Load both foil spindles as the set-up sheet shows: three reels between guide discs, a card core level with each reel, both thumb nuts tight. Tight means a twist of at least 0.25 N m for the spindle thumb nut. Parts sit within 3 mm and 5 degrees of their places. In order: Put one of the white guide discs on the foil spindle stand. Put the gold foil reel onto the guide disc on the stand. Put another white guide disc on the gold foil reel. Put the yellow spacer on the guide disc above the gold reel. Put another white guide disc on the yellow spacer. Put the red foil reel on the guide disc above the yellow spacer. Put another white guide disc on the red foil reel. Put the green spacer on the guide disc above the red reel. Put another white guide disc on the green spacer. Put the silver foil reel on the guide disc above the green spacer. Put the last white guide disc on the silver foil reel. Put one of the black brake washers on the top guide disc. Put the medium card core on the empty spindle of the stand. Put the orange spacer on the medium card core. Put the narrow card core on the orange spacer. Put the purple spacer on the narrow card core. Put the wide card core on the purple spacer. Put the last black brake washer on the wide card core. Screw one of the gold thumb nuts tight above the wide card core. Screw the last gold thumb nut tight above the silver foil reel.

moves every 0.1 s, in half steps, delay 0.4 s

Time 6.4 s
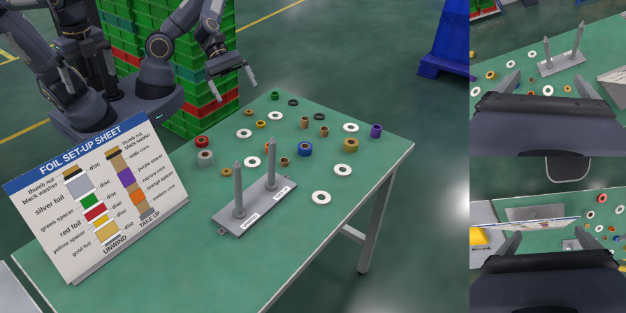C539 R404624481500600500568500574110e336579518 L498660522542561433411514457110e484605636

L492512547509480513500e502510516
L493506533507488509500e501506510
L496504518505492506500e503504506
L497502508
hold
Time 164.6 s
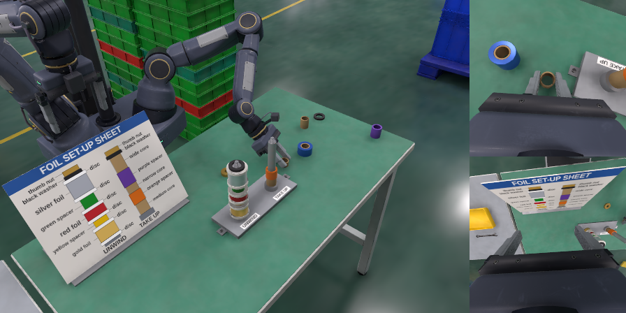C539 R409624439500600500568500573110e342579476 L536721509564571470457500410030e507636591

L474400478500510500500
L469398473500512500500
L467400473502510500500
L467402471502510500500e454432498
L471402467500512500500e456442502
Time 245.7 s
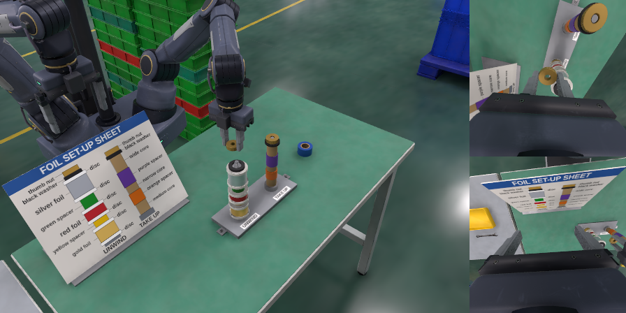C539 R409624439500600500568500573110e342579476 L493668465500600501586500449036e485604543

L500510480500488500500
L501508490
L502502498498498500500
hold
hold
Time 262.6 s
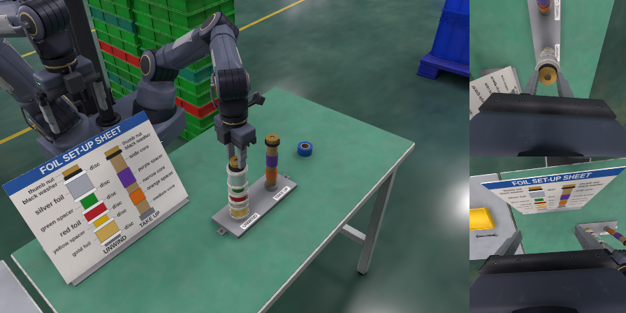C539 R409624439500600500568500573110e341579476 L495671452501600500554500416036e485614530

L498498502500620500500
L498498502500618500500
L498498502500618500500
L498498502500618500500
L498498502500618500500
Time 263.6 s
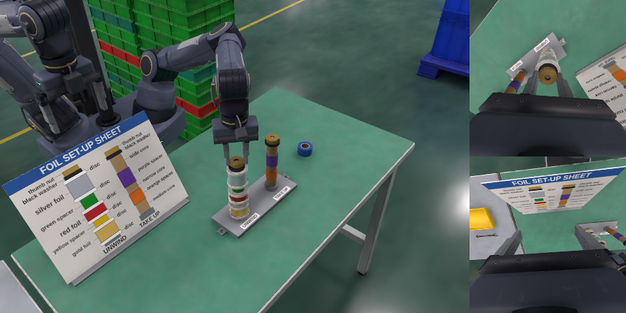C539 R409624439500600500568500573110e341579476 L495671452500600500400500500036e490621530

L498498502500616500500
L498498502500620500500
L498498502500618500500
L498498502500620500500
L498498502500618500500
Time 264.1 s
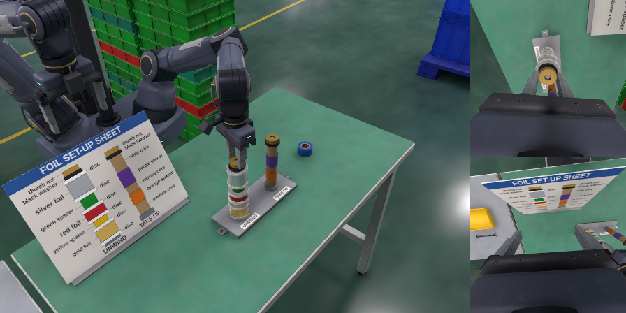C539 R409624439500600500568500573110e341579476 L495671452500600500452500588036e491624530

L498498502500620500511
L498498502500618500500
L498498502500610500500
L498500502500570500500
L500500502
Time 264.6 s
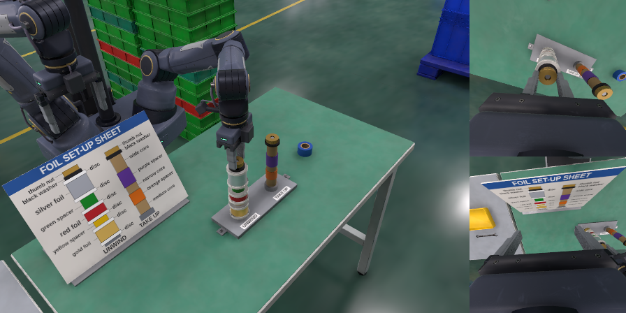C539 R409624439500600500568500573110e341579476 L495671452500600500554500584036e492626529

hold
L500498502500500500500
hold
hold
L498498504500452500500
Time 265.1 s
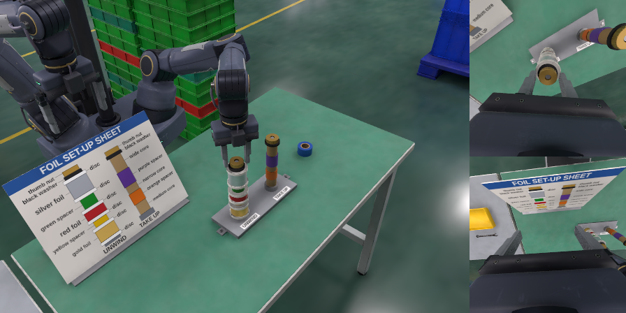C539 R409624439500600500568500573110e341579476 L495671452500600500597500525047e493628529

L498498504500404500500e500500498
L498498502500384500500
L498500502500380500500
L498498502500382500500
L500498502500382500500
L500498502500380500500
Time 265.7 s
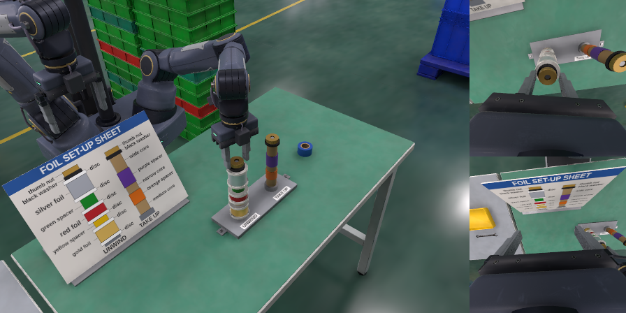C539 R409624439500600500568500573110e342579476 L495671452500600500577500563047e493628529

L500498502500384500500
L498498502500384500500
L498498502498384500500
L498498502498382500500
L500498502500382500500
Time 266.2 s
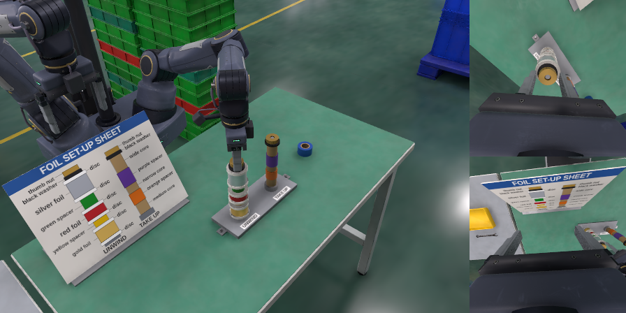C539 R409624439500600500568500573110e342579476 L495671452500600501481499598047e492625529

L498498502500382500500
L500498502500382498500
L500498502500384500500
L498500502500382500500
L498500502500380500500
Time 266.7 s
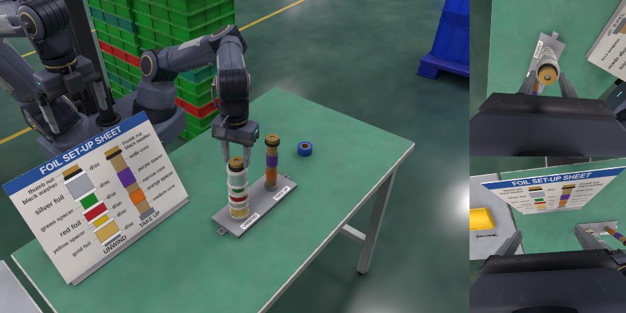C539 R409624439500600500568500573110e342579476 L495671452499600500405499531047e490622530

L498498502500384500500
L500496502500384500500
L500498502500382500500
L498498502500380500500
L498498502500382500500e494492499
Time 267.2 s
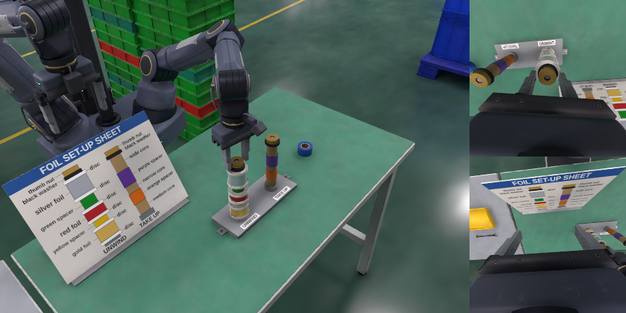C539 R409624439500600500568500573110e342579476 L495671452500600500427500431047e488619530

L498498504500380500500
L500500504500382500500
L500498502500382500500
L498498502500384500500
L498498502500382500500
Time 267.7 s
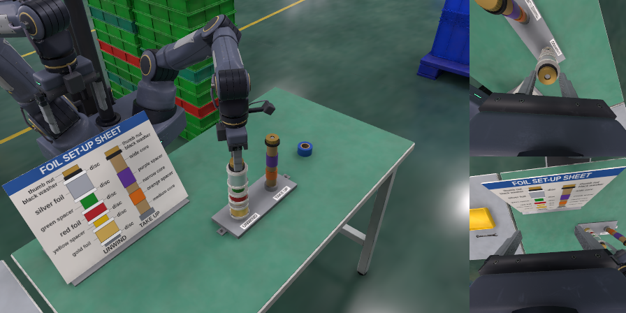C539 R409624439500600500568500573110e342579476 L495671452500600500525500403047e486615530

L498498502500390500483
L498498502500430500500
hold
hold
hold
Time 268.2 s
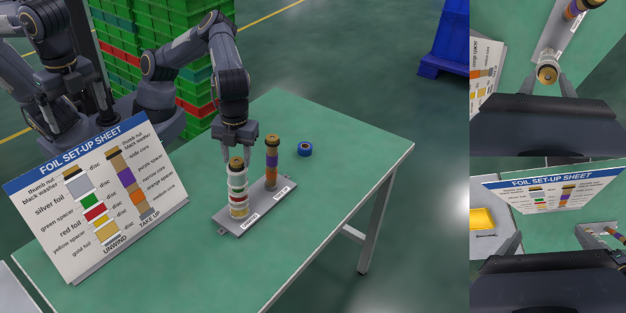C539 R409624439500600500568500573110e341579476 L495671452500600500597500475047e483612530

hold
L498500502500508500500
L498500502500548500492
L498500502500592500500
L498500502500612500500
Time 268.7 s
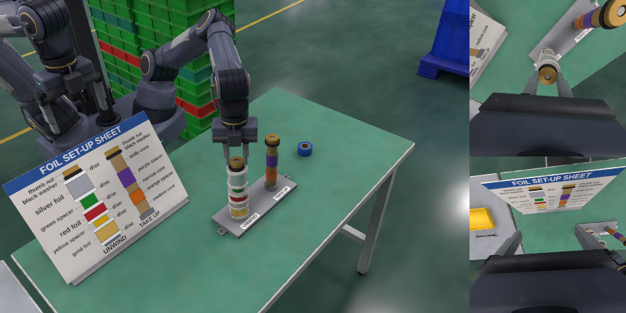C539 R409624439500600500568500573110e342579476 L495671452500600500600500497035e482611530

L498500502500618500500
L498500502500618500500
L498500502500616500500
L498500502500616500500
L498500502500618500500
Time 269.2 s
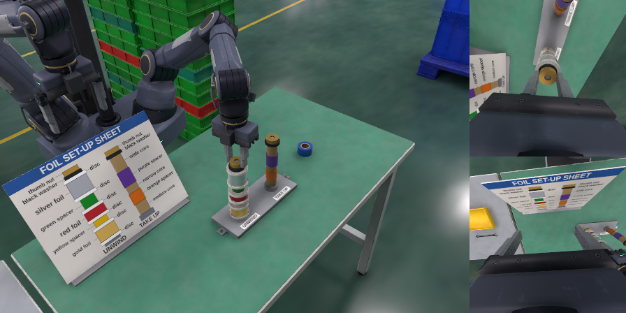C539 R409624439500600500568500573110e341579476 L495671452500600500577500436035e484612530

L498500502500618500500
L498500502500618500500
L498500502500618500500
L498500502500618500500
L498500502500618500500
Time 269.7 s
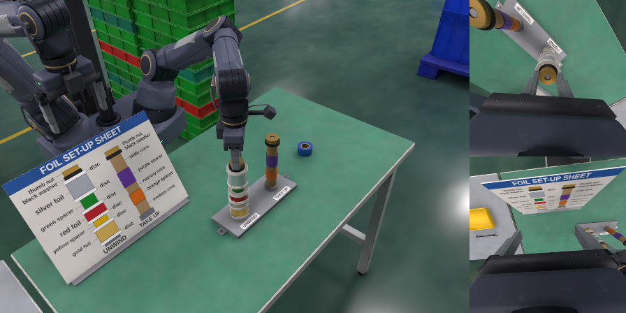C539 R409624439500600500568500573110e341579476 L495671452500600500482500402035e487616530

L498500502500620500500
L498500502500620500500
L498500502500616500500
L498500502500618500500
L498500502500620500500
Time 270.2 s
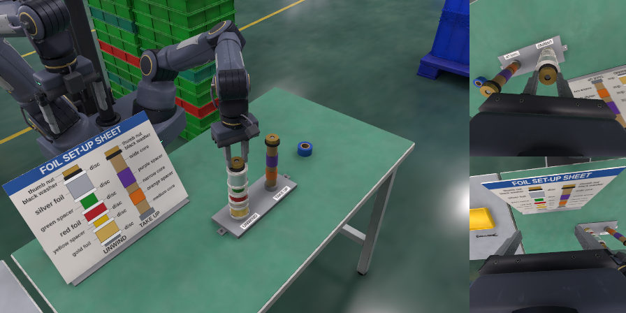C539 R409624439500600500568500573110e341579476 L495671452500600500405500469035e489619530

L498500502500620500500
L498500502500618500500
L498500502500618500500
L498500502500618500500
L498500502500618500500
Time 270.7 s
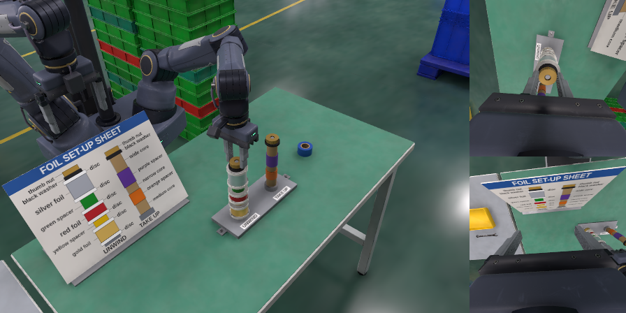C539 R409624439500600500568500573110e341579476 L495671452500600500427500569035e491623530

L498500502500618500500
L498500502500620500500
L498500502500620500512
L498500502500620500500
L498500502500610500500
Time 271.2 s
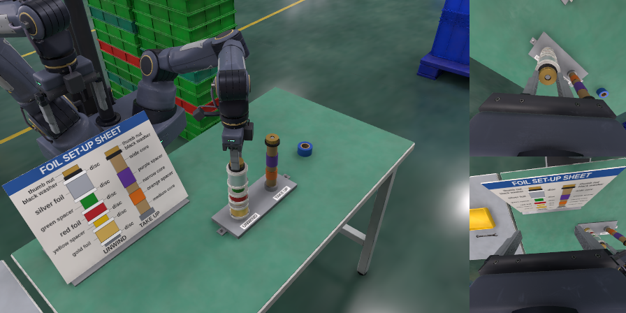C539 R409624439500600500568500573110e341579476 L495671452500600500525500597035e492625530

L498500502500570500500
L498500502500526500500
L500498502
hold
hold
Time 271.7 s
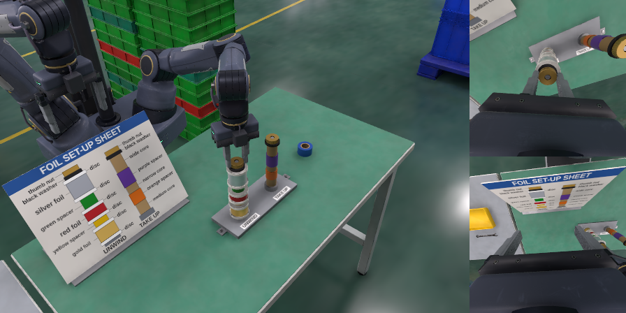C539 R409624439500600500568500573110e341579476 L495671452500600500596500529044e493628529

hold
L498498502500452500500e500504498
L498498502500404500500
L500498502500382500500
L500498502500382500500
L498498502500382500500
L498498502500380498500
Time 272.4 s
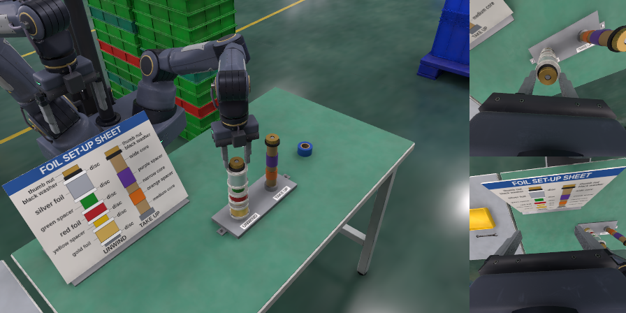C539 R409624439500600500568500573110e341579476 L495671452500600500593500536047e493628529

L500498504500380500500
L500498504498380500500
L500500502500382500500
L498498502500380500500
L498498502500380500500
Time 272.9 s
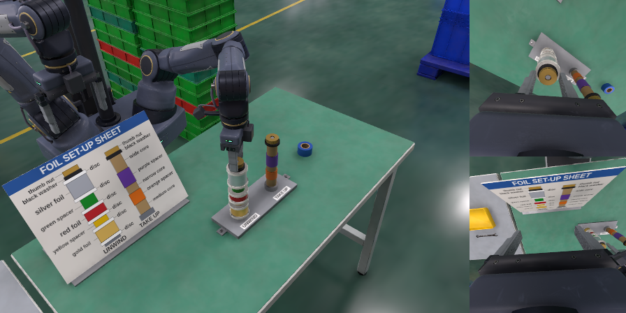C539 R409624439500600500568500573110e341579476 L495671452500600501513499599047e492626529

L498498502500382498500
L498498502500382500500
L500498502498382500500
L500498502500380500500e496494500
L498498502500380500500
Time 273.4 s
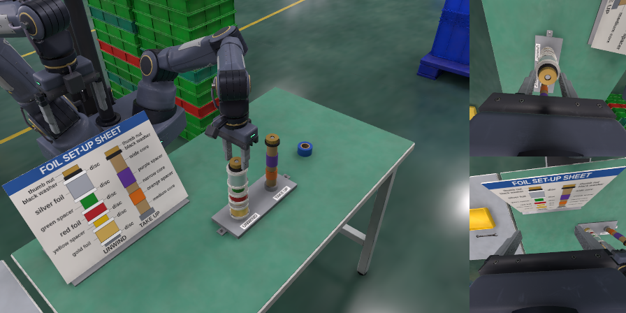C539 R409624439500600500568500573110e341579476 L495671452500600500418500558047e491623530

L498500502500380500500
L500498502500380500500
L498498502500380500500
L498498502500390500480
L498498502500428500500
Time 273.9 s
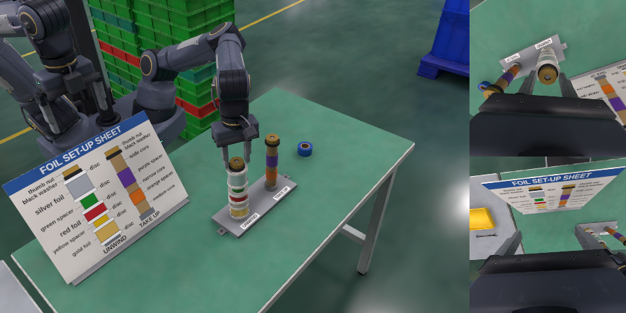C539 R409624439500600500568500573110e341579476 L495671452500600500410500456047e489620530

L500498502500472500500
hold
hold
L498500502
L498500502500508500500
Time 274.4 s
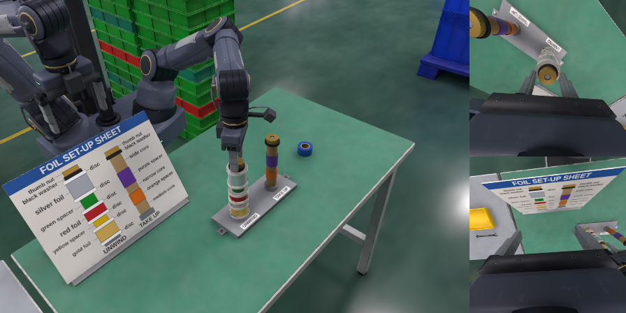C539 R409624439500600500568500573110e341579476 L495671452500600500484500401047e487617530

L498500502500548500500
L498500502500592500500
L498500502500616500500
L498500502500620500500
L498500502500620500500
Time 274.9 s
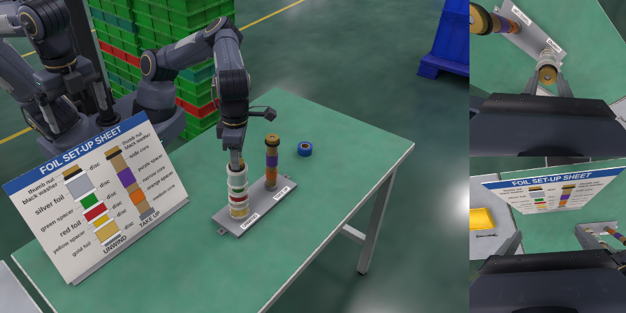C539 R409624439500600500568500573110e341579476 L495671452500600500484500401035e487617530

L498500502500622500500
L498500502500622500500
L498500502500620500500
L498500502500620500500
L498500502500622500500
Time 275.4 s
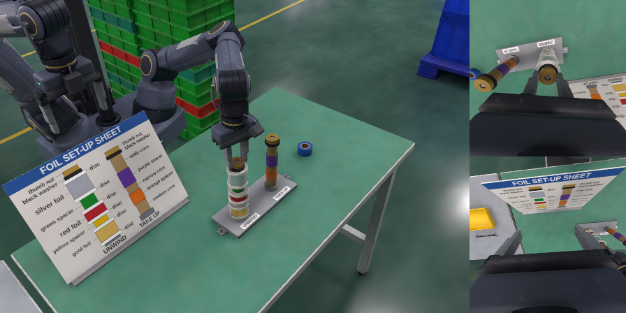C539 R409624439500600500568500573110e341579476 L495671452500600500410500457035e489620530

L498500502500622500500
L498500502500620500500
L498500502500608500500
L498500502500598500500
L498500502500586500500
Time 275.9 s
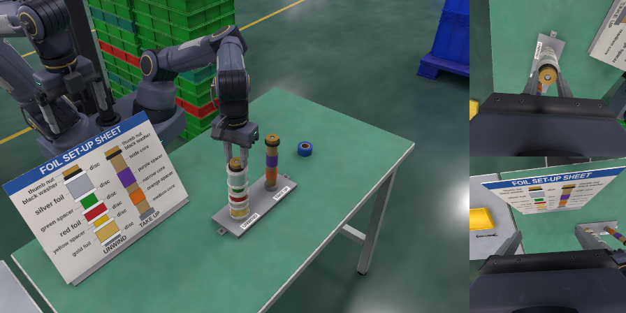C539 R409624439500600500568500573110e341579476 L495671452500600500420500560035e491623530

L498500502500578502500
L498500502500576502500
L500500502500578500500
L500500502498578498500
L500500502500578500500
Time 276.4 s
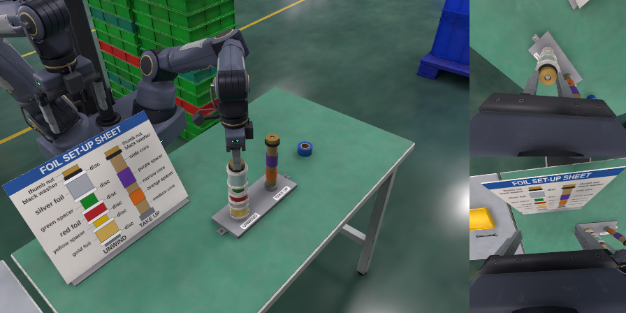C539 R409624439500600500568500573110e341579476 L495672452500600500503500600035e492625530

L500500502500576500500
L498498502500576500500
L498498502500578500500
L498498502500572500510
L498498502500546500500e502510498
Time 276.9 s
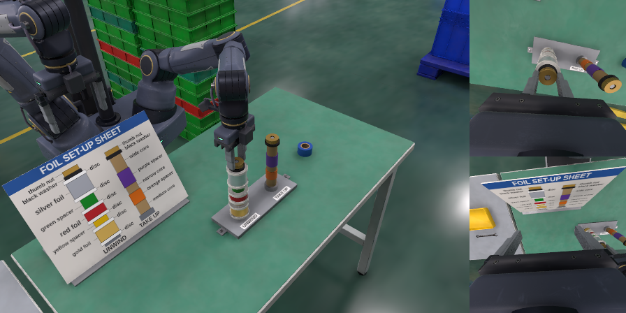C539 R409624439500600500568500573110e341579476 L495672452500600500565500576036e493627529

hold
hold
hold
hold
L500500502
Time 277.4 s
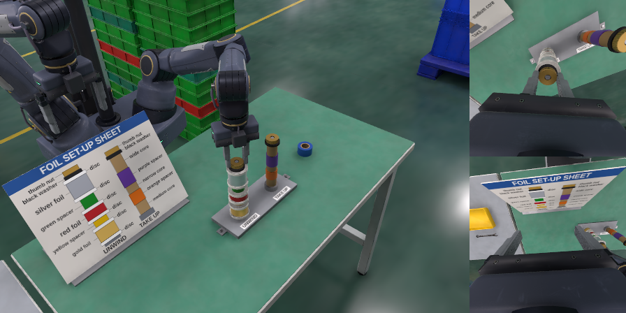C539 R409624439500600500568500573110e341579476 L495672452500600500596500527036e493629529

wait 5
L500498504
hold
hold
L498498502
hold
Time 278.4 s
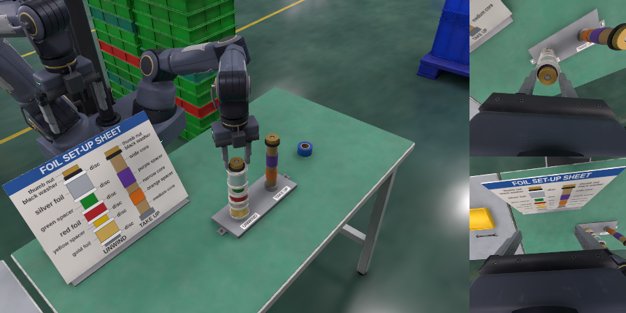C539 R409624439500600500568500573110e341579476 L495672452500600500597500525047e493629529

L498496502500500500540
L498482504500498500540
L495464511500492500540
L487444529498482500540
L477434550500472500539
L467440573500468500500
L460456588500464500500e512446585
L459472594500464500500e507444594
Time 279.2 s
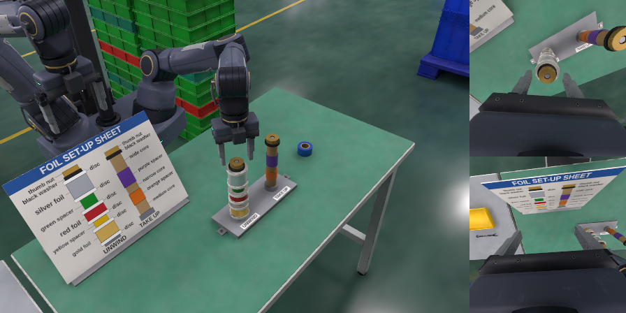C539 R409624439500600500568500573110e341579476 L495668453500600501596500527071e493627529

L459482594502466500500e504454590
L465490578500474502500
L472496563500478502500
L478498546502484502500
L485498530502490500500
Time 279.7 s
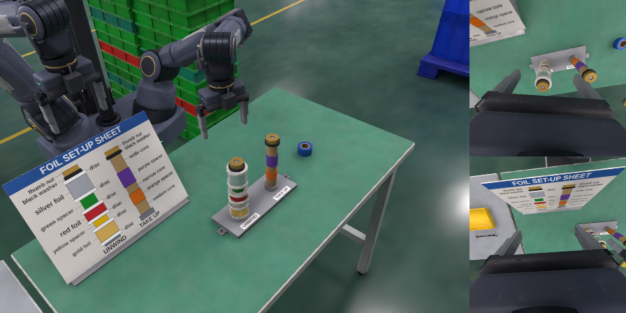C539 R409624439500600500568500573110e342579476 L487655472501600500584500554110e495614548

L493498515
hold
hold
hold
hold
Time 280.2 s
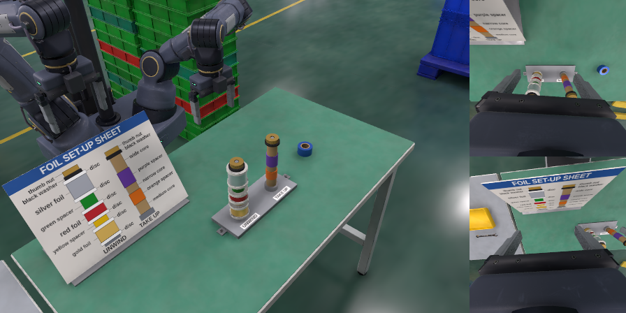C539 R409624439500600500568500573110e342579476 L480654486500600500573500568110e495608562

hold
L498500502
hold
hold
hold
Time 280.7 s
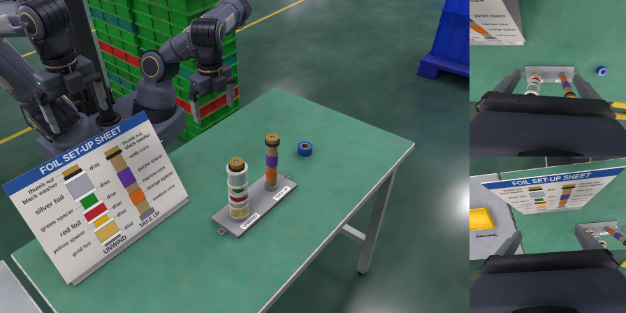C539 R409624439500600500568500573110e342579476 L480654487500600501573499568110e495608562

hold
hold
hold
hold
hold
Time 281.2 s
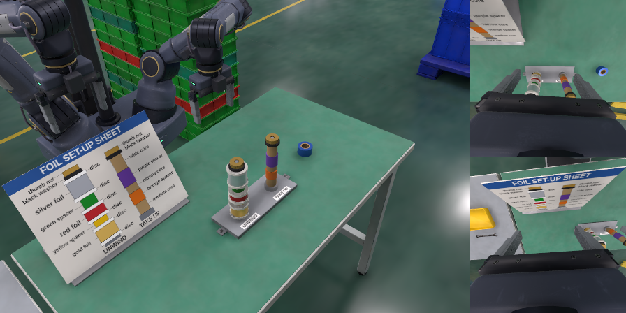C539 R409624439500600500568500573110e342579476 L480654487500600501573499568110e495608562

done
